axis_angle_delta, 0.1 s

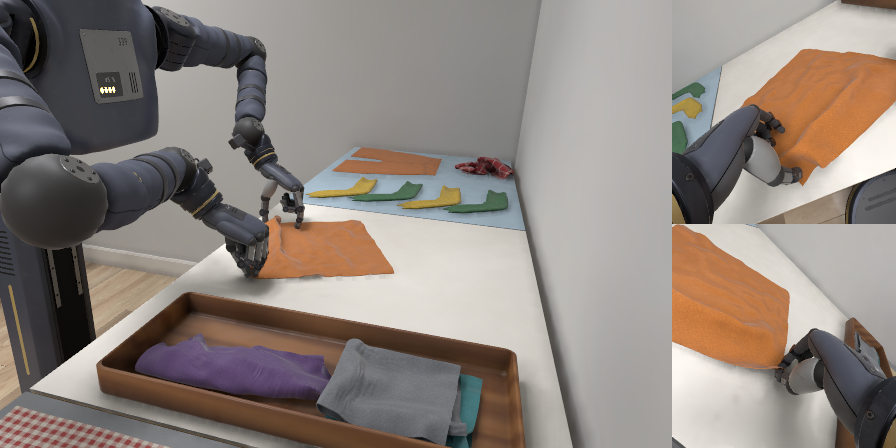R 369 -9 15, 6 7 -100, 97 24 7, 0, tips 16 42 123, 17 52 124, 7 45 63, -10 43 56, -22 42 51. L 323 253 15, 2 -25 -97, -100 -2 -1, 43, tips 16 -6 124, 15 -83 126, 6 -44 75, -10 -40 66, -21 -39 60. Base. Camera 725 -741 401, -25 91 -34, 96 28 4

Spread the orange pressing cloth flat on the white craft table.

right position: 0.0 0.0 0.0; thumb: 0.1 1.1 -0.4; index: 0.2 -1.1 -0.5; middle: 0.0 0.0 0.0; ring: 0.0 0.0 0.0; little: 0.0 0.0 0.0
left position: 0.2 0.1 -0.2; rotation: 0.49 -0.87 0.05 0.2; gripper: 5.2; thumb: -0.3 0.8 0.0; index: 0.0 -0.5 0.0; middle: -0.1 0.0 0.0; ring: 0.0 0.0 0.0; little: 0.0 0.0 -0.1
base: 0.0 0.0 0.0
